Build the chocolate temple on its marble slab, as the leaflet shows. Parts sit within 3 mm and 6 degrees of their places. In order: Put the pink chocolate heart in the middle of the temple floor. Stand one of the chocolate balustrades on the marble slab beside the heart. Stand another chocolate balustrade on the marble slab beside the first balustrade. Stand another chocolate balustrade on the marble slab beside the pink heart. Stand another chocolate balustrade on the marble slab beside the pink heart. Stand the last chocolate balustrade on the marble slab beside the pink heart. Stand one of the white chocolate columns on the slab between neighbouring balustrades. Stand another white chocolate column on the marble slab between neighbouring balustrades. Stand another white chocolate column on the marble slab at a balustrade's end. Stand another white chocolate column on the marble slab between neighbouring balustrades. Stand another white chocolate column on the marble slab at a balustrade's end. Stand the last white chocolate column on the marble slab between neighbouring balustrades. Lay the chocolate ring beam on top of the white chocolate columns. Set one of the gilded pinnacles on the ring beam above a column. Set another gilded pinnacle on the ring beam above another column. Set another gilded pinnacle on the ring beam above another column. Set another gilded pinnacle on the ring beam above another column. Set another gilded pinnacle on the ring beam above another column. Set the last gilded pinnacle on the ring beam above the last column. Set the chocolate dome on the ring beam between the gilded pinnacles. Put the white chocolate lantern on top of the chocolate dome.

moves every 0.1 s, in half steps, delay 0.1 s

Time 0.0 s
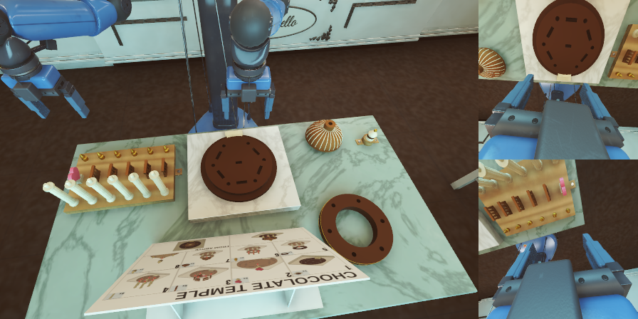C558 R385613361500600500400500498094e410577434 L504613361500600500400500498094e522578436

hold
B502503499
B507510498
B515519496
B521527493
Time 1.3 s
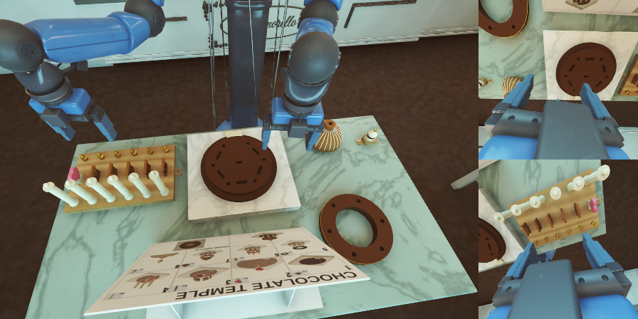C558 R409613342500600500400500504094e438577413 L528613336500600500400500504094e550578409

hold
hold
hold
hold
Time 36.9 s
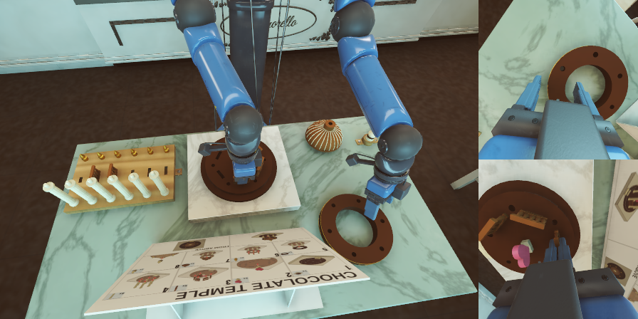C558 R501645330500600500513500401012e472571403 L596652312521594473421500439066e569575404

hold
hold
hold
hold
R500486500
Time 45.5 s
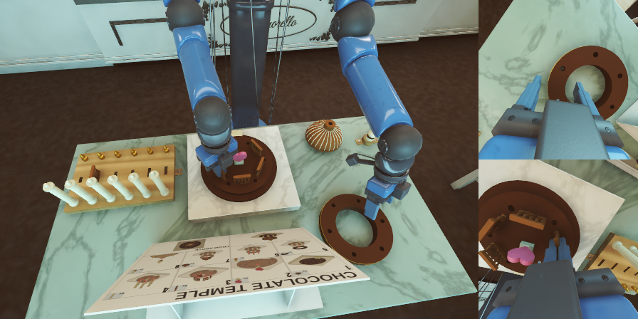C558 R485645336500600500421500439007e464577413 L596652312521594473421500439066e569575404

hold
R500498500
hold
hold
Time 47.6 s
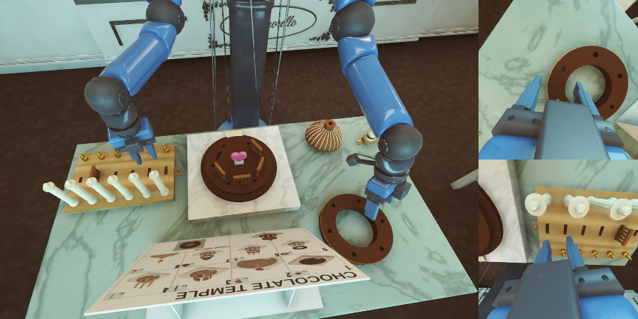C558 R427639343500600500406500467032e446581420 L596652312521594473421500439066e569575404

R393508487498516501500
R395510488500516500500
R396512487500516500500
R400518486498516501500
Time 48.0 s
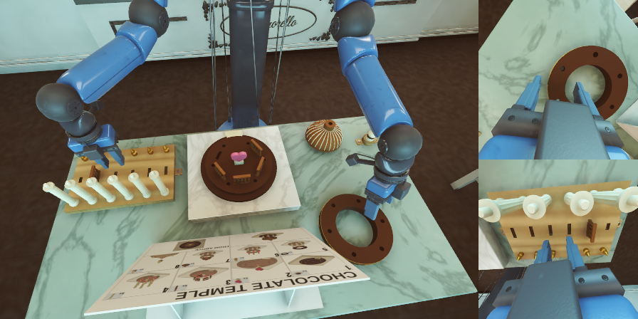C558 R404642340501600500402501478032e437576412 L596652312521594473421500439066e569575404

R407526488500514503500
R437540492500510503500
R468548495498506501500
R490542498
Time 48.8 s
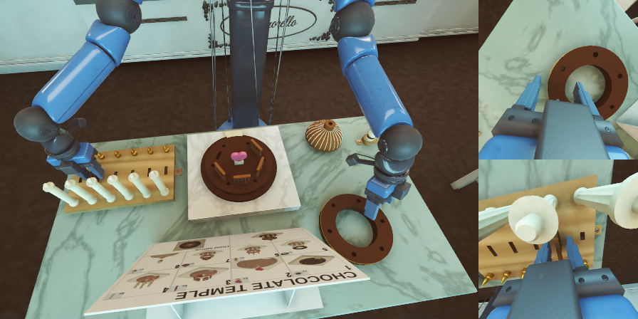C558 R389655338500600500401500487032e427569403 L596652312521594473421500439066e569575404

hold
hold
hold
R500498500500500500474
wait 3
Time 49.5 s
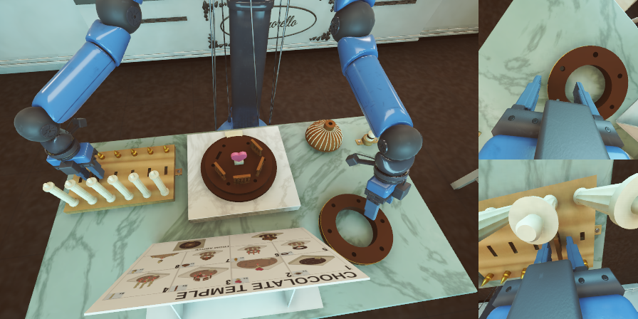C558 R389654338500600500401500487019e427569403 L596652312521594473421500439066e569575404

hold
hold
R501494502
R500480500
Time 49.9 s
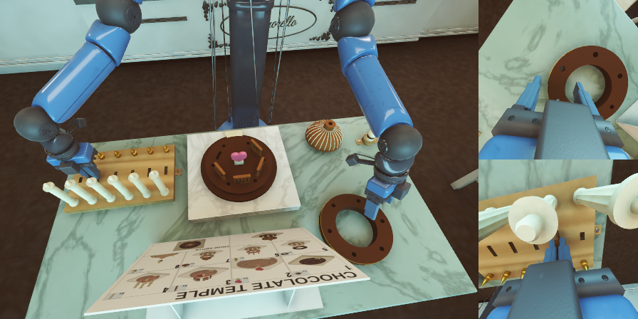C558 R389654338500600500401500487007e427569404 L596652312521594473421500439066e569575404

R511466501500502500500
R529454504500504500500
R554454510500508500500
R581462514500512500500
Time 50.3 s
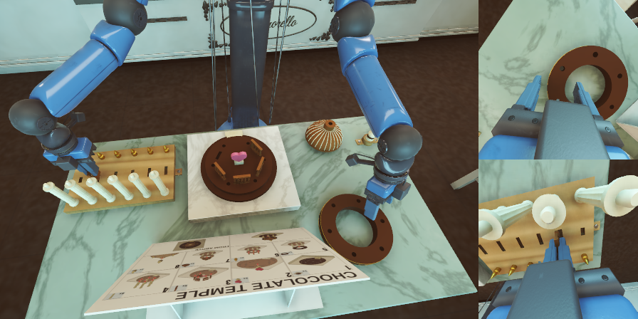C558 R394646338500600499401499489007e432574409 L595652312521594473421500439066e569575404

R601474516502516499500
R608480518502518499500
R608484518500518500500
R606486516500516500500
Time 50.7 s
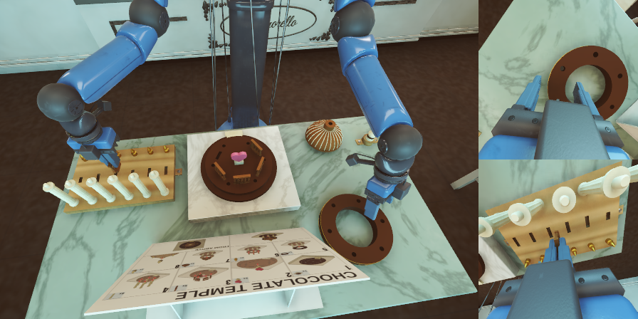C558 R415640342499600499400499501007e443580419 L596652312521594473421500439066e569575404

R606486516502516499500
R606486516502518499500
R606486516500518497500
R606486516499518498500
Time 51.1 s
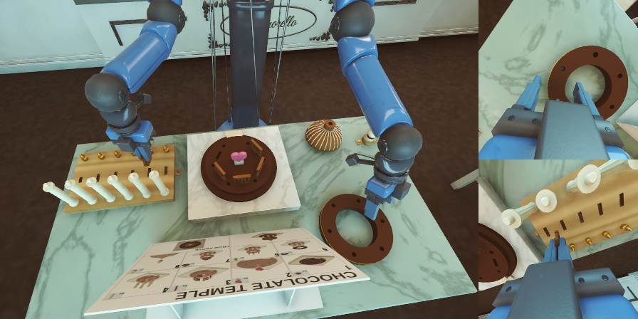C558 R438637345499600500401499514007e451583425 L596652312521594473421500439066e569575404

R606486516500518500500
R606486519502516499500
R606486516500516497500
R606488516502518499500
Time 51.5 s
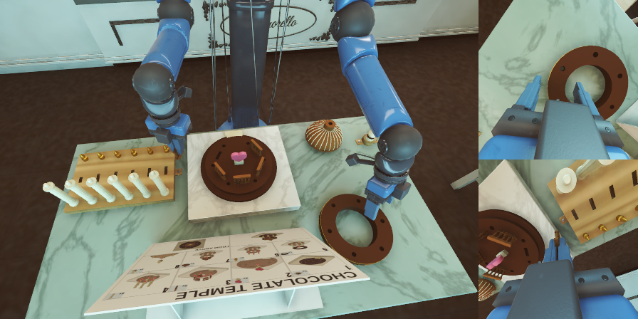C558 R461634349499600500404499526007e456583429 L596652312521594473421500439066e569575404

R598498515500516500500
R583514512499512498500
R556526508500510497500
R527528504
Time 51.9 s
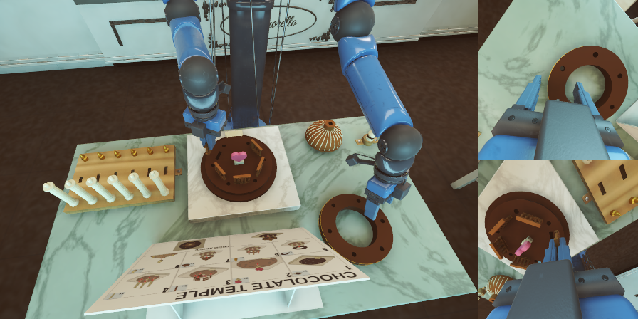C558 R481635352499600500407499537007e459583429 L596652312521594473421500439066e569575404

R507522502
R500512500
hold
hold
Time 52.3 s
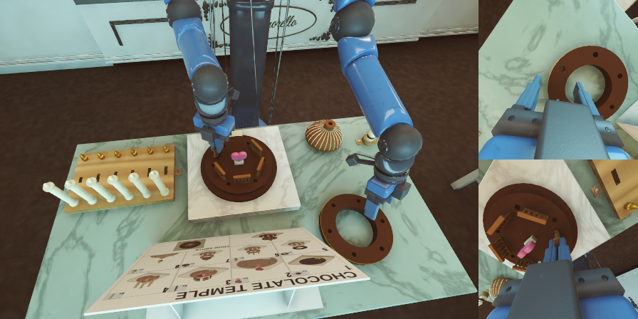C558 R483639353500600500408500538007e459583429 L595652312521594473421500439066e569575404

hold
hold
R501506502
R501514502
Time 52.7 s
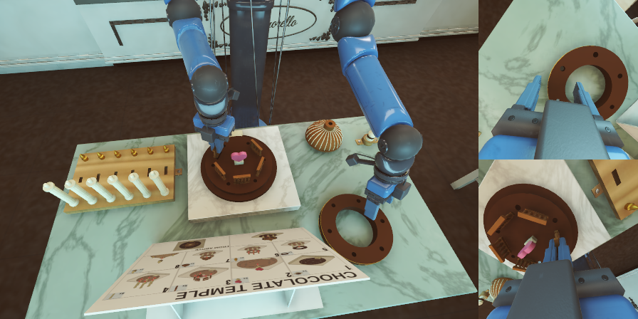C558 R483639353500600500407500538007e459583429 L596652312521594473421500439066e569575404

R500518500
R500516500
R500514500
R501512502
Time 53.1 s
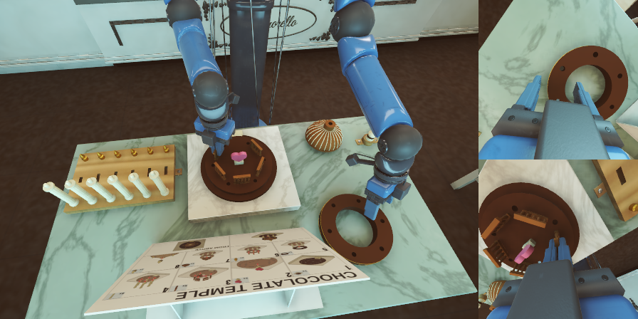C558 R483644353500600500407500538007e460583429 L596652312521594473421500439066e569575404

R500508500
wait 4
R498500501500500500525
hold
hold
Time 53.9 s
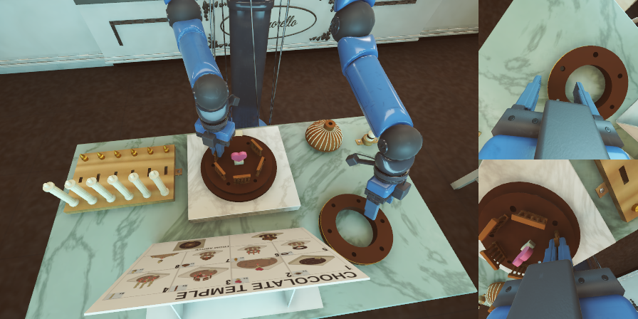C558 R483644353500600500407500538007e459583429 L596652312521594473421500439066e569575404

hold
hold
hold
hold
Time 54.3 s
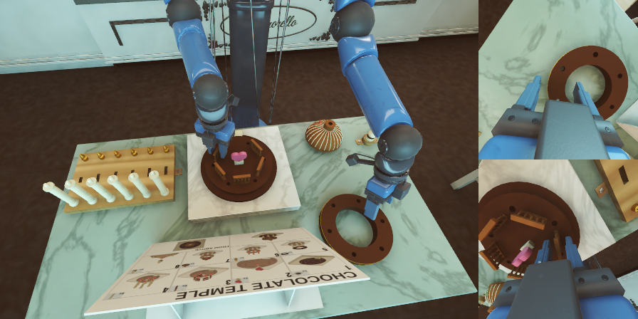C558 R483644353500600500407500538032e459583429 L596652312521594473421500439066e569575404

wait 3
R500486500
R499472498500500500511
R489456493500496500500
R476444483498490501500
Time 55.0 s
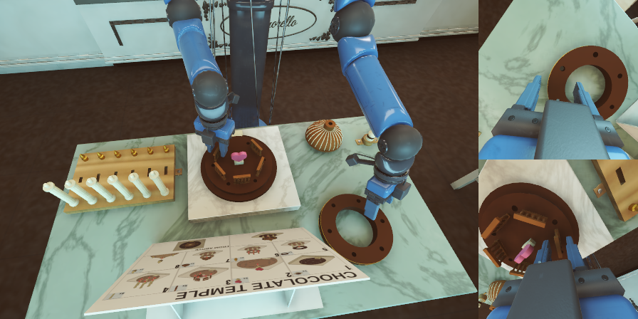C558 R482639352500600500407500537032e459583429 L596652312521594473421500439066e569575404

R452444467496482501500
R431452453493474501500
R418462448493470501500
R416468445491468502500
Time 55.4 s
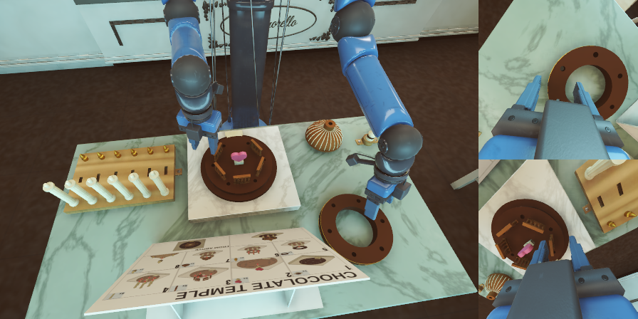C558 R469628343500600495402501519043e457582424 L596652312521594473421500439066e569575404

R415472443491468502500
R416478445491468502500
R421492448491470502500
R429510455493474504500
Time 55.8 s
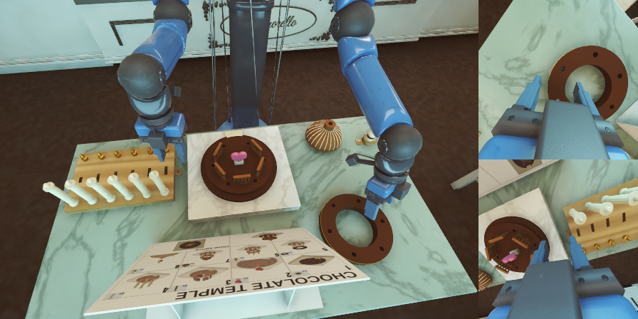C558 R450624331502599489400501495043e452579416 L596652312521594473421500439066e569575404

R453532468494482502500
R477548485
R493544495498498501500
R500532500
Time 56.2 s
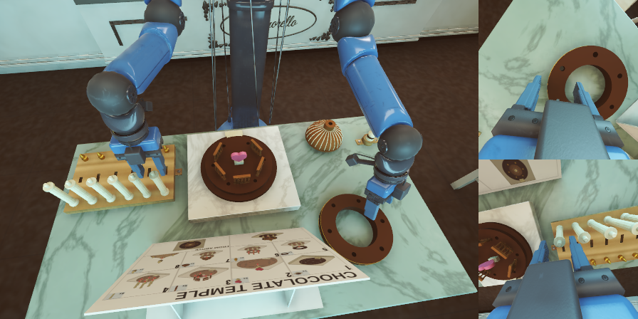C558 R443631326502599487401500487043e450578413 L595652312521594473421500439066e569575404

R503516503
R501506502
hold
hold
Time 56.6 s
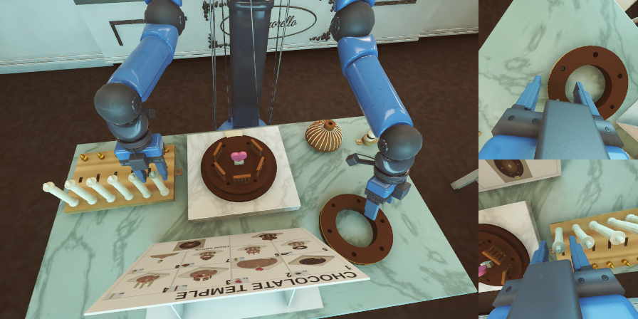C558 R444635326501599486401500487043e450578414 L596652312521594473421500439066e569575404

hold
R498500501500500500476
hold
R501498502
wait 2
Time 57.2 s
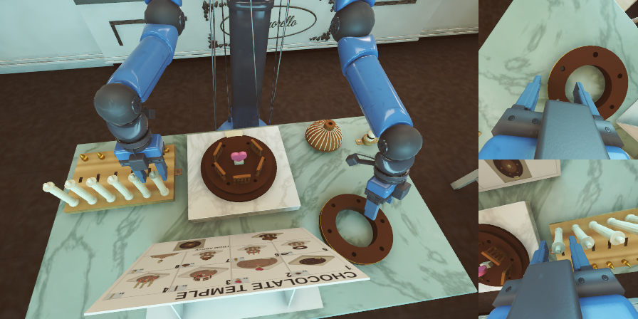C558 R444634326501599486401500487033e450579414 L596652312521594473421500439066e569575404

hold
hold
hold
R500492500500500500495
R500480500
